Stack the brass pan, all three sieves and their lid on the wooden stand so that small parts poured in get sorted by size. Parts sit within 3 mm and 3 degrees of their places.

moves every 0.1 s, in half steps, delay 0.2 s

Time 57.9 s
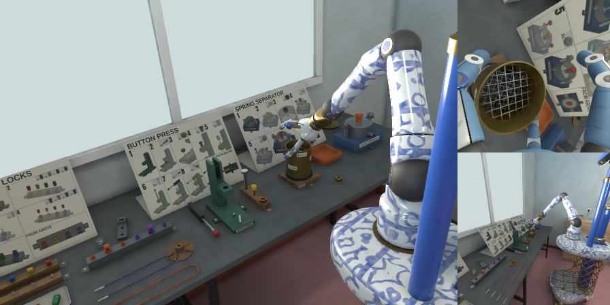C528 R542665573451570552541466584129t500427646i562536647m437537646e603563492

R500472497
R505458491
R509450490e580506485
R511456491e570510487
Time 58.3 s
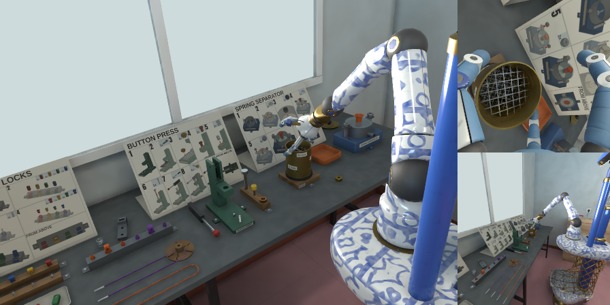C528 R542661573451570552541466584130t500427646i563536646m437537646e606563491

R507470493e546508490
R501484496500498500500e522506496
Re508504500
hold
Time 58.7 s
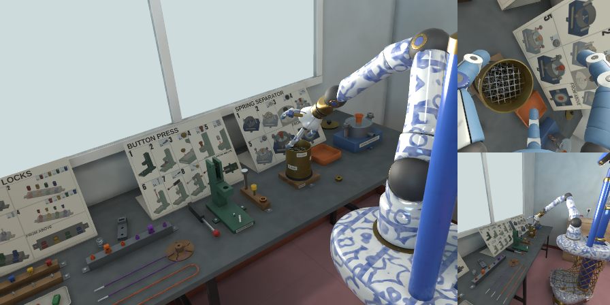C528 R544653571452570552541465584130t500427646i563536646m437537646e619564487

hold
hold
B501495500
B504487500
B507477500
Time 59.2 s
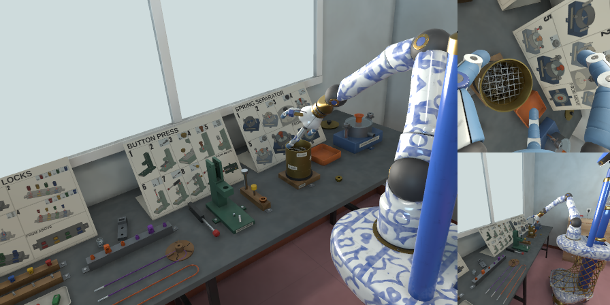C528 R544653571451570552541465584130t500427646i563536646m437537646e621564488

R500502503 B509469500
B511461500
B513454500
B515447500
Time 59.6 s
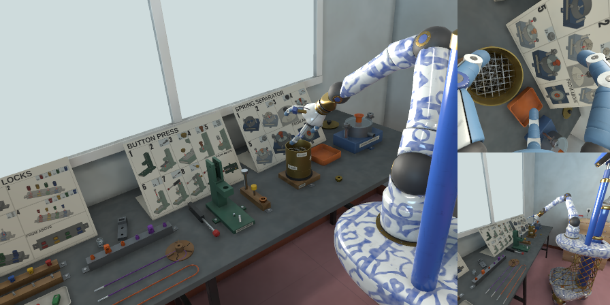C528 R549653579451570552541465584130t500427646i563536646m437537646e626564495

B517443500
B518440500
B518437500
B518436500
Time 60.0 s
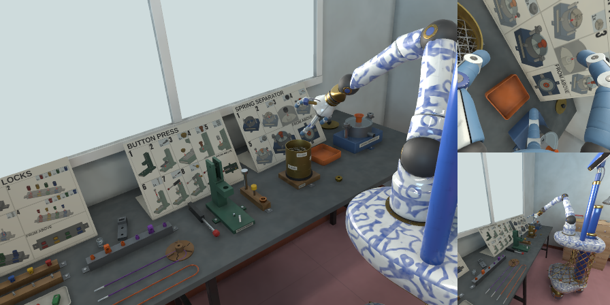C528 R565653600451570552541465584130t500427646i563536646m437537646e644564520

B518438500
B517440500
B516443500
B515448500
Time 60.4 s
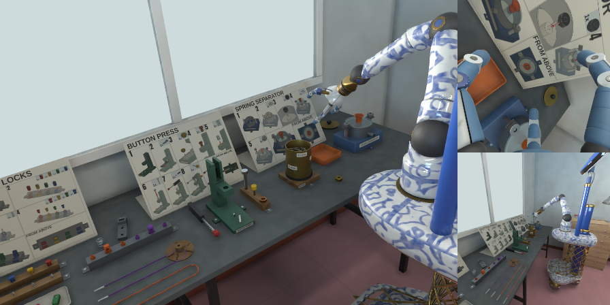C528 R582653624451570552541465585130t500427646i563536646m437537646e661564543

B513454500
B511461500
B509469500
B507478499
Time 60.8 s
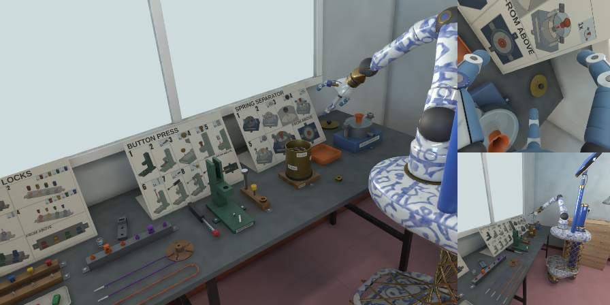C528 R594653641451570552541466585130t500427646i563536646m437537646e671564557

B504487500
hold
hold
hold
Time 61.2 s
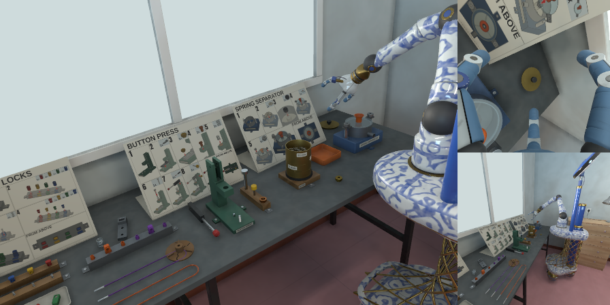C528 R601653650451570552541466585130t500427646i563536646m437537646e677564566

hold
R502502513497504497500t500501500i498499500m502499500
R500504527493508496500t500507500i494497500m506496500
R500508548487514494500t500512500i489494500m511493500
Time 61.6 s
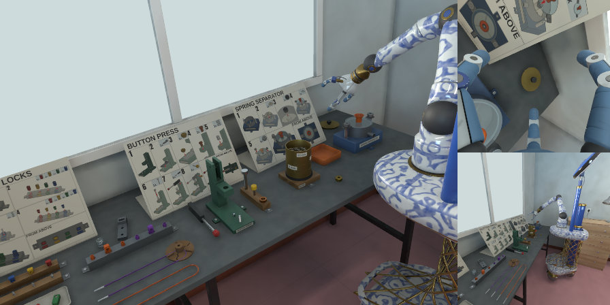C528 R601653650452570552541466584130t500427646i563536646m437537646e677565567

R502510564484520491500t500511500i489494500m511493500
R505512569482522490500t500508500i489494500m511494500
R505514569481524488500t500505500i489494500m511494500
R508518563479524487500t500504500i489494500m511494500
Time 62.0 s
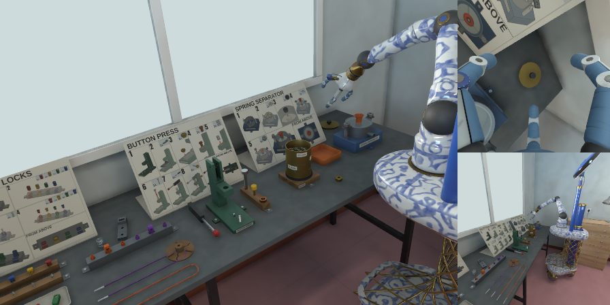C528 R602655661462578549549472582105t500438646i552530646m448530646e675573577

R509520556481524486500t500506500i489494500m511494500e453546547
R508522548484524488500t500508500i490494500m511494500
R508532539485520490500t500509500i490494500m510494500
R507552528487516491500t500509500i491495500m509495500
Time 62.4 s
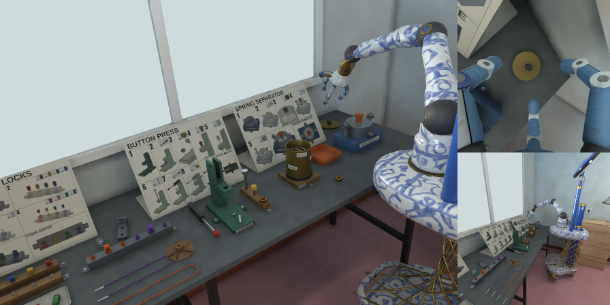C528 R603659673476587542559479578085t500443646i541524646m459524646e668581585

R508572521491514492500t500511500i496497500m504498500
R506580514494512495500t500512500i497498500m503498500
R505578510496508496500t500508500i500499500m500499500e486548522
R505560507497504497500t500507499i488493497m512493497
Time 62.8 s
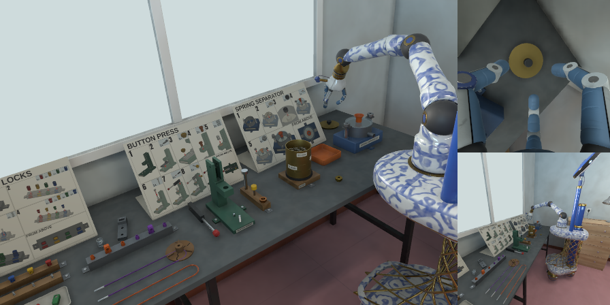C528 R606673679488593535569483571061t500457647i531518646m469518646e658594594

R503538503499502499500t500501500i499499500m501499500
R501518499t500504499i495498499m504498499
Rt500502500i504503501m496503501
Ri503502501m497502501
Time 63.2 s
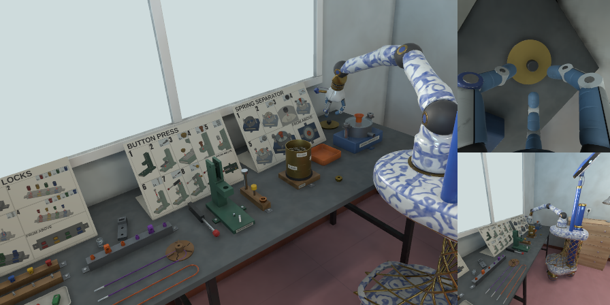C528 R606684681490594533570483569046t500464646i525514645m475514645e657600596

Rt500500501
hold
hold
R498508509494500498500
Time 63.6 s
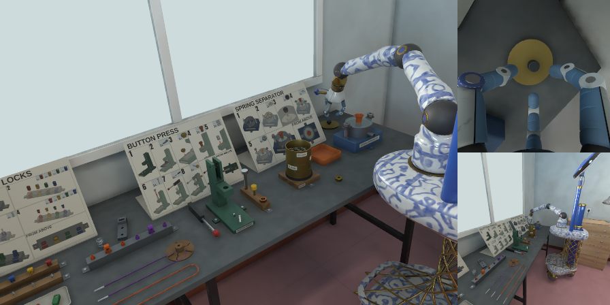C528 R607685680490594533570483569051t500466647i529517647m471517646e657600596

R497518516490500496500t500503500i498498500m502499500
R495532517491500498500t500504499i496497499m504497499
R497536516494500498500t500512496i485491494m515491494
R497534513t500502500i498499500m502499500
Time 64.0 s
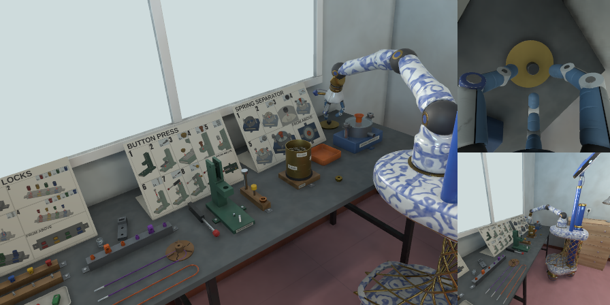C528 R606689683492596528570486570048t500468647i528516646m472516646e652607598

R498532509t500508498i490495497m510495497
R499528504t500496502i506504503m494504503
R499522501i505503502
R499512501
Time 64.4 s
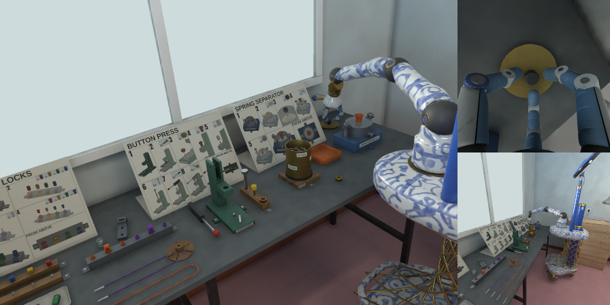C528 R606697685493596526570486570030t500475645i519511644m481511644e649614600

R500504500
hold
Rt500502500i498499500m502499500
Rt500508500i493496500m507496500
Rt500512500i490494500m510494500
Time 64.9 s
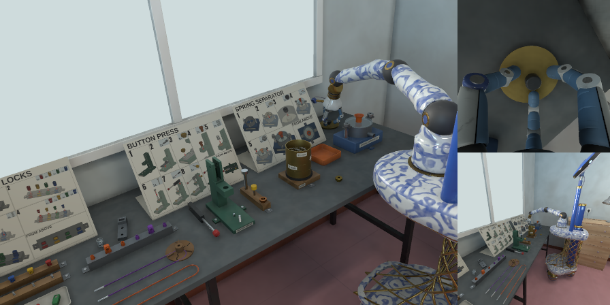C528 R606698685493596527570486570043t500470646i526515647m474515646e648615600

Rt500509500i493496500m507495500
Rt500508497i489494495m511494495
Rt500501500i498499500m501499500
Rt500504499i496497498m505497498
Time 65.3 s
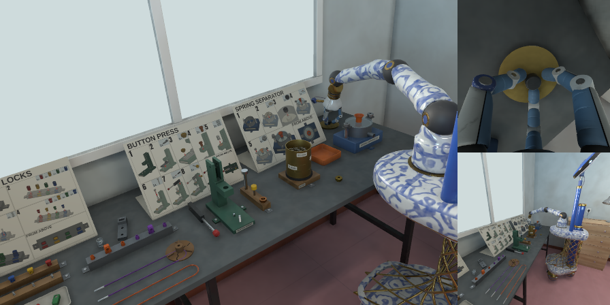C528 R606698685493596527570486570023t500481647i517510647m482510647e648615600

Rt500511496i488493494m513492494
Rt500519490i478487486m522487486
Rt500519490i477487485m523486485
R500498500t500517491i479488487m521487487
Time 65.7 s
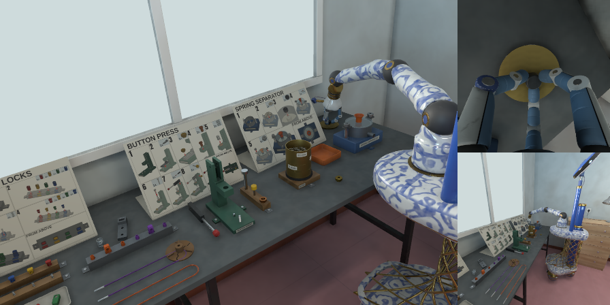C528 R605698685493596527570486570017t500484646i514508645m485509646e648615600

R500488500t500515492i481489488m519488488
R500476500
R500462500
R500452500
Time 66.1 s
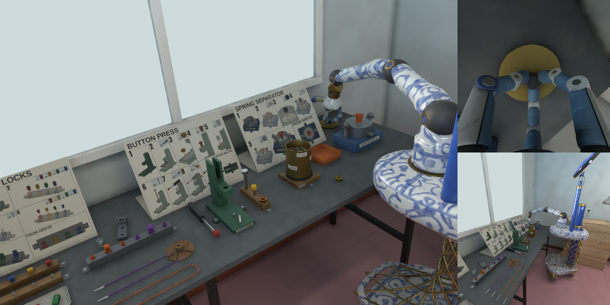C528 R605697685493596527570486570016t500484646i514508645m485509645e648614600

R500458500t500517491i480488487m521487487
R500470500t500518490i479488486m522487486
R500486500
hold
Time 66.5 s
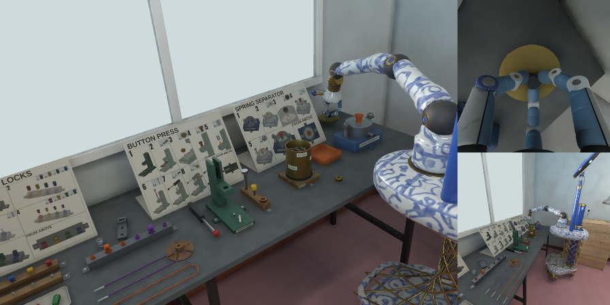C528 R605687685493596527570486570016t500484645i514508645m485509645e649609599

R500498500
hold
R501496499
R501482496
R500460492e512480495
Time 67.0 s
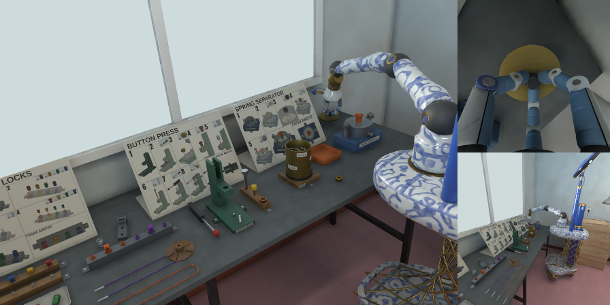C528 R605687685493596527570486570016t500484645i513508645m485509645e649608599

R499434486
R500416482500498500500
R497408476500496500500
R495414469499496501500
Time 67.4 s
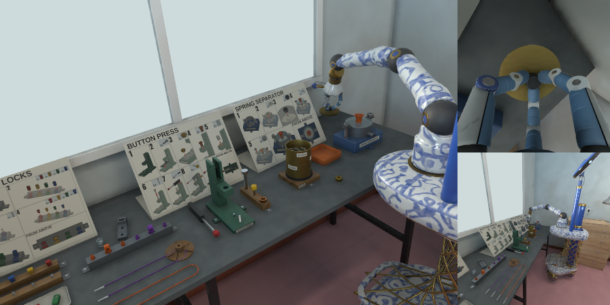C528 R605676683493596527570486570016t500484645i513508645m485509645e651603597

R494434447497494500500
R493458421499490499500e542430462
R487476403500486500500e544430456
R481486398500484500500e533436454
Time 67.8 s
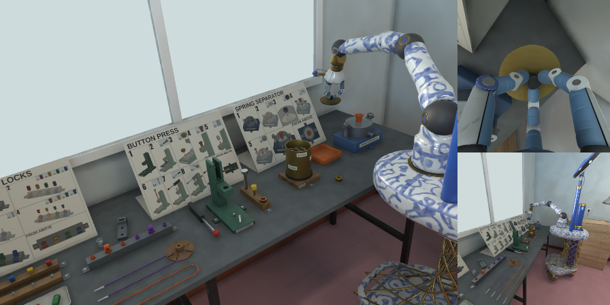C528 R604659671491596527566486574016t500484645i513508645m485509645e658585589

R469492400497482500500e519448458
R456494402497480500500e506458466
R451494405497478500500e500466470
R448494405497478500500e496470472
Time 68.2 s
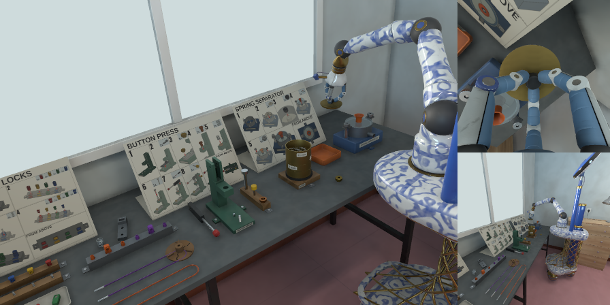C528 R597657649488596526555485582016t500484645i513508645m485509645e662573580

R446494407497476500500t500517491i480488487m521486486e491472474
R445494408499476501500e489474477
R445494408499478501500e487478478
R448494408497478500500e483482480
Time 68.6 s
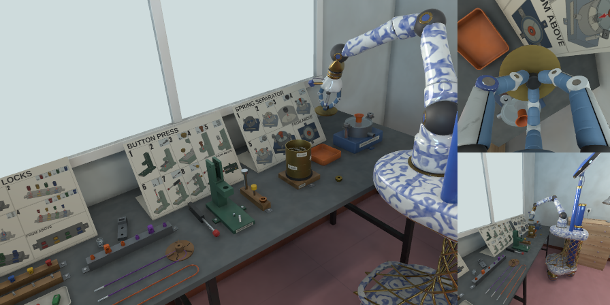C528 R586655628483596523540486590016t500484645i513508645m485508645e661566573

R448494408497476500500e482482481
R446494407500476500500e481484483
R448494408500478500500
R447494410499478501500
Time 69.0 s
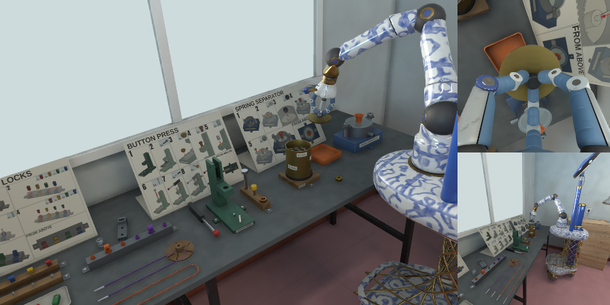C528 R574654608480596520524485596016t500484645i513508645m485508645e656561568

R447494410497478500500
R448494411497478500500e471496493
R451494414499478501500e473498497
R456494420500480500500e471498496
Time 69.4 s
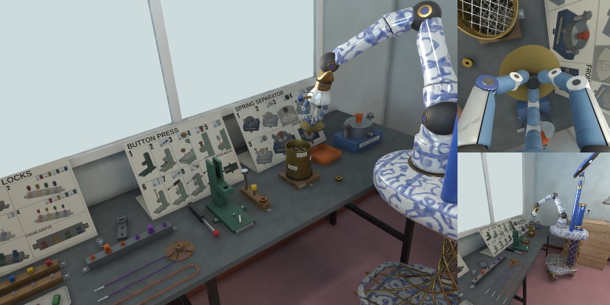C528 R564653590478596516510486598016t500484645i513508645m485508645e651559565

R465494440500484500500
R477496463499490501500
R489498482
R497498495
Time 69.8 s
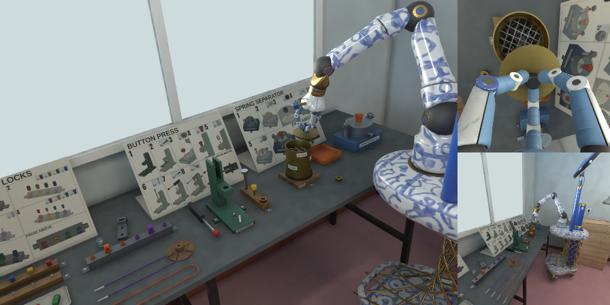C528 R554652573475596513496486599016t500484645i513508645m485508645e645558564

hold
hold
R497504495498500496500
R491508486495500490500
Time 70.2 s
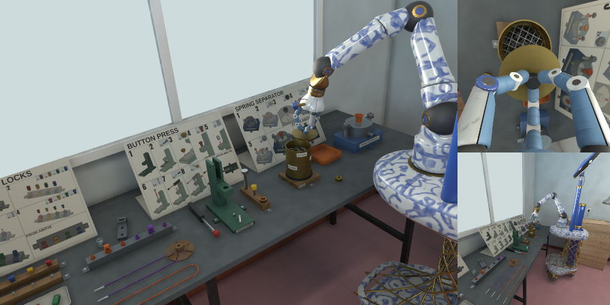C528 R554652573475596512496486599016t500484645i513508645m485508645e644558563

R483512477494500486500
R480516474493500483500
R479516481495500485500
R480516493497498492500
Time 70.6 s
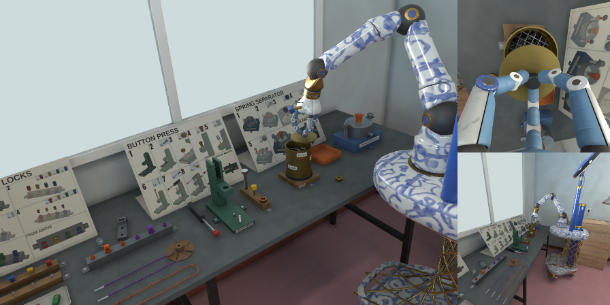C528 R552654569483598509495490599016t500484645i513508645m485508645e639560565

R483516501
R486514506500500500500
R490510505
R492504503
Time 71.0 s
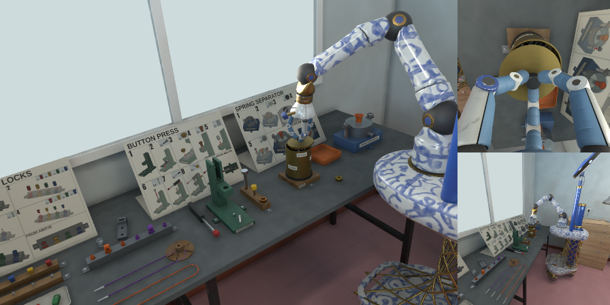C528 R547659568488599507494493600016t500484645i513508645m485508645e630565569

R496502502502500504500
R499504501503500508500
R503502500503500508500
R503502497505500507500e510496498
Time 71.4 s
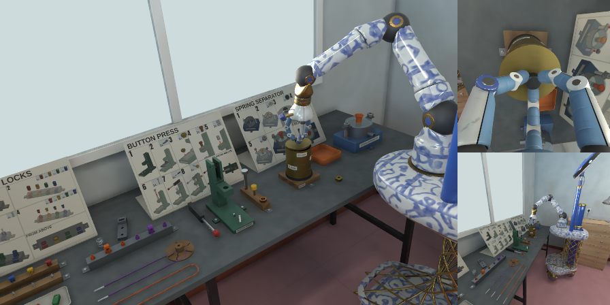C528 R546660568486599508494491599016t500484645i513508645m485508645e630565569

R501504499505500507500e508496500
R503504500502500507500e508492494
R503502500502500504500e507492493
R503502500e503498497
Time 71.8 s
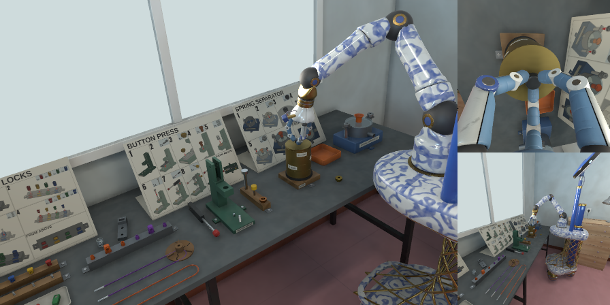C528 R546661568481598510495488599016t500484646i513508645m485508645e631564568

R500502500499500499500e496504504
R497502500497500495500i481487488m521487487e489512509
R496502502495500490500
R496502502494500489500
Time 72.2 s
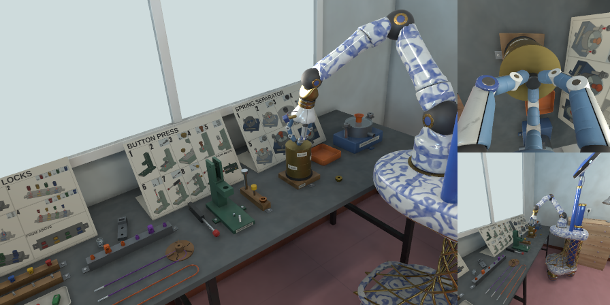C528 R546661568482598510495489599016t500484646i513507645m485508645e631565568

R499502501
Ri483489489m521488487
R503504500503500503500
R503504500506500508500t500513493i487491492m516491491
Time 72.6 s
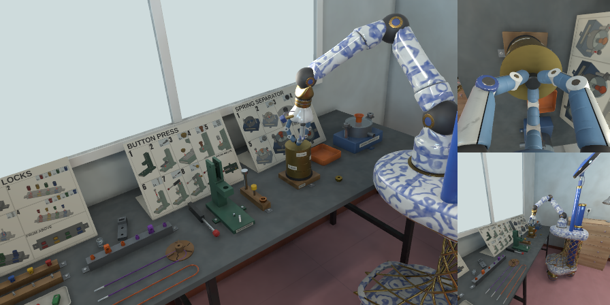C528 R546662568486599507494492600016t500484646i513507645m485508646e629567570

R503502500t500505498i495497498m506497498
R501500499500500503500t500499500i500500501m499500500
R500498500t500499500i501500500m499500500
R500496500t500498500i501501500m499501500
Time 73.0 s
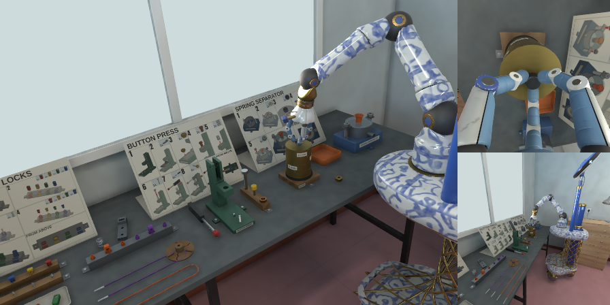C528 R546661568482598510495489599018t500482646i514508645m484508646e631565568

R500496500t500498499i502501499m498501499
Rt500494500i505503500m495503500
R500498500t500492500i508505500m493504500
Rt500493501i507505501m495504501
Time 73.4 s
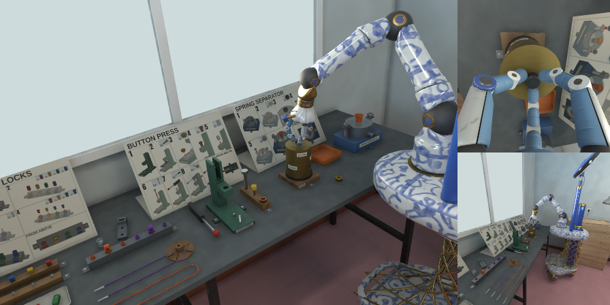C528 R546661568482598509495489599024t500479646i516509645m481510646e631565568

Ri505503501
Ri503502501
R500498500m499501500
R497490503501506501500
R495482506502512504500
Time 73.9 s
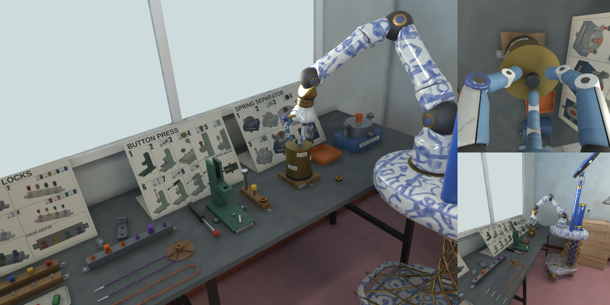C528 R546661568482598509495489599038t500473646i523514646m476514647e631565568

R488480511502516504500
R483484517503520505500
R476494524502524507500
R473500527503524508500
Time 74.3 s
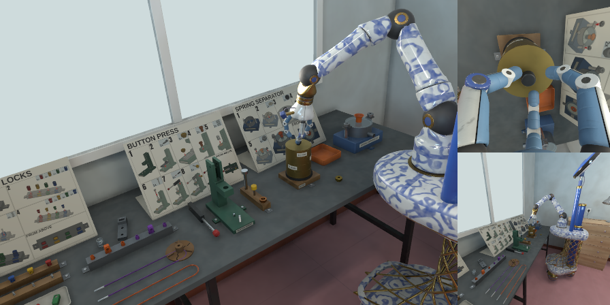C528 R544657570481597512505488599039t500472647i524514646m476514646e631563565

R476506524503520505500e480508504
R483512517502514504500
R488518511
R493520507
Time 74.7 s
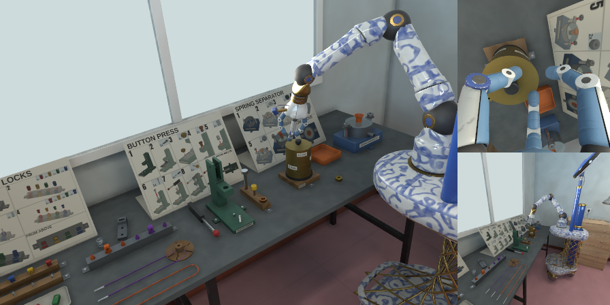C528 R540657575479596517520487597039t500472647i524514646m476514646e627564565

R496516504501500501500
R499510501
R500508500
R500510500t500499500
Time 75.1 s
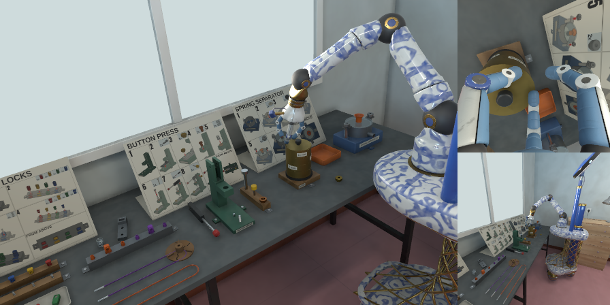C528 R537661577478596518523487596039t500473646i524514646m476514646e625566567

R501512501
R501512501t500498501m499499501
R500514503
Rm498499502
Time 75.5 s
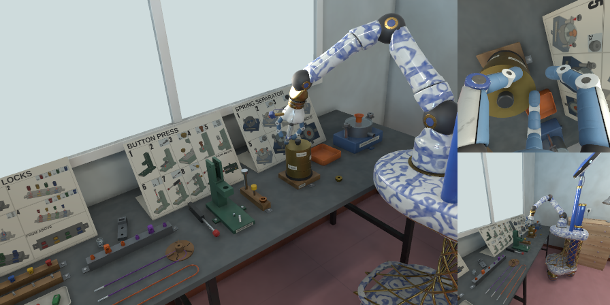C528 R537662577478596518523487596038t500473646i524514646m477515646e625566567

R501514501t500496502m497498502
hold
Rm496498502
Rt500495502m495498502
hold
R501514499t500494502m494497502
R504514498
R505514497t500493503m493497503
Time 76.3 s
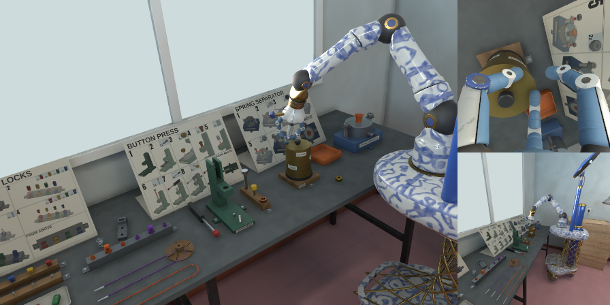C528 R537662577478596518523487596037t500474646i524514646m478515646e625566567

R505512497
Rt500493503m492497502
Rt500493503m491497502
Rm491498502
